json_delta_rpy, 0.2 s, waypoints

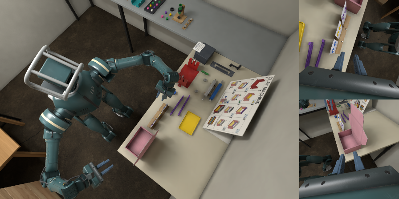R 467 -209 1043, 21 76 -62, 97 -21 8, 26. L 470 284 992, -13 -33 -93, -98 -8 17, 28. Base. Camera 664 -12 1949, -24 24 -94, 81 58 -6

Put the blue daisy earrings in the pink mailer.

{"right": {"position": {"x": 12.8, "y": 11.6, "z": 14.7}, "rotation": {"roll": -8.6, "pitch": 3.2, "yaw": 3.7}}, "left": {"position": {"x": 8.4, "y": 4.1, "z": -6.5}, "rotation": {"roll": 2.0, "pitch": 2.5, "yaw": -4.9}}, "base": {"forward": -0.1, "left": 0.2, "turn_left": 0.0}}
